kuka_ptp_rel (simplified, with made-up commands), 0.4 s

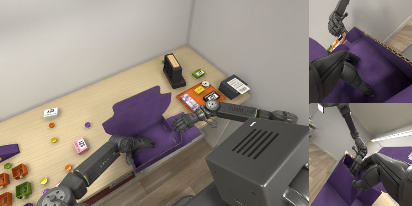R joints 23 63 -46 106 145 -47 -94, 409 -145 77, 8 66 -74, 10 74 67, 35, tips 14 15 104, 18 63 105, 3 63 105, -10 64 102, -23 65 92. L joints 76 39 -102 101 -79 39 136, 441 42 13, 1 -3 -100, 5 100 -3, 81, tips 13 10 103, 18 -89 104, 4 -89 106, -11 -90 102, -23 -88 86. Torso joints 739. Base. Camera 102 182 865, 53 -32 -79, -54 -84 -2

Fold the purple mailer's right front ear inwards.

R: PTP_REL {A1 3.36, A2 -4.91, A3 -4.99, A4 3.72, A5 -7.03, A6 7.30, A7 6.21}
R: GRIP(34.9)
R: SET_thumb({thumb_x -0.8, thumb_y -0.9, thumb_z -0.1})
L: PTP_REL {A1 0.10, A2 0.02, A3 0.01, A4 0.09, A5 0.01, A6 0.05, A7 0.09}
L: SET_middle({middle_x -0.2, middle_y -1.1, middle_z -0.2})
